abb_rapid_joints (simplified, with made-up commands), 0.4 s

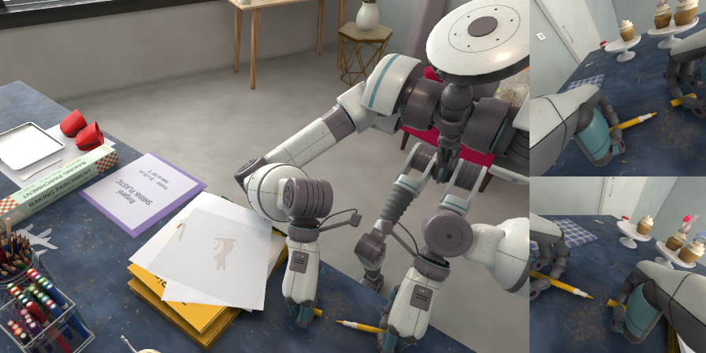R joints 90 30 -40 112 48 -93 43, 761 -39 910, -5 17 -98, 97 25 -1, 0, tips 24 43 133, 28 68 136, 9 56 78. L joints 129 48 -91 124 -124 86 -78, 708 107 908, 5 -18 -98, -93 -36 2, 0, tips 24 -45 133, 27 -71 134, 9 -55 79. Torso joints 293. Camera 1154 142 1653, -60 -47 -65, -62 79 1
T_ROB_R: MoveAbsJ [90.0,29.6,-39.9,111.8,48.4,-93.2,43.0], v10, fine, tool0;
T_ROB_R: g_MoveTo 0.0;
T_ROB_R: Set_thumb [23.8,43.2,133.3];
T_ROB_R: Set_index [27.5,67.5,136.2];
T_ROB_R: Set_middle [8.6,56.4,78.2];
T_ROB_L: MoveAbsJ [129.2,48.3,-91.0,124.5,-124.0,85.9,-77.5], v10, fine, tool0;
T_ROB_L: g_MoveTo 0.0;
T_ROB_L: Set_thumb [24.4,-44.7,132.9];
T_ROB_L: Set_index [27.3,-70.5,133.9];
T_ROB_L: Set_middle [8.5,-55.5,78.9];
Set_torso [293.3];

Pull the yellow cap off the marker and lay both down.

T_ROB_R: MoveAbsJ [89.2,29.7,-40.3,111.6,48.0,-92.5,42.5], v30, fine, tool0;
T_ROB_R: Set_thumb [25.8,52.5,129.4];
T_ROB_R: Set_index [29.3,58.6,131.2];
T_ROB_R: Set_middle [8.7,56.4,78.3];
T_ROB_L: MoveAbsJ [128.4,48.3,-91.5,124.7,-125.6,85.6,-77.1], v30, fine, tool0;
T_ROB_L: Set_thumb [24.5,-46.7,132.4];
T_ROB_L: Set_index [27.8,-67.0,131.7];
T_ROB_L: Set_middle [8.5,-55.4,79.1];
